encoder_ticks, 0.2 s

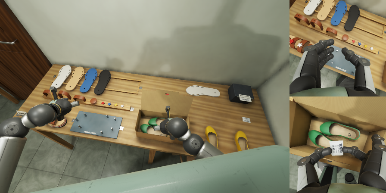R joints -16 29 -32 126 9 -78 122, 386 -171 918, 40 -1 -92, 0 -100 1, 23, tips 0 -23 130, 23 89 139, 0 18 131, -23 91 138. L joints -4 34 -1 118 -47 -57 158, 553 302 1019, 66 -2 -75, -2 -100 0, 20, tips 0 20 145, 23 -18 147, 0 -18 147, -23 -18 147. Torso joints 916. Base. Head -10 56. Camera 125 -13 1630, 55 -10 -83, -17 -99 0
1861,2375,1688,3480,2156,1157,3436,23,0,-23,130,23,89,139,0,18,131,-23,91,138,2005,2437,2039,3390,1511,1398,3847,20,0,20,145,23,-18,147,0,-18,147,-23,-18,147,916,0,0,2048,1935,2684

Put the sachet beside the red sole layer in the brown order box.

1862,2276,1751,3392,2107,1167,3379,9,0,-20,128,23,90,138,0,14,130,-23,95,136,2005,2437,2039,3391,1512,1398,3846,20,0,20,144,23,-18,147,0,-18,147,-23,-18,147,916,0,0,2048,1936,2684
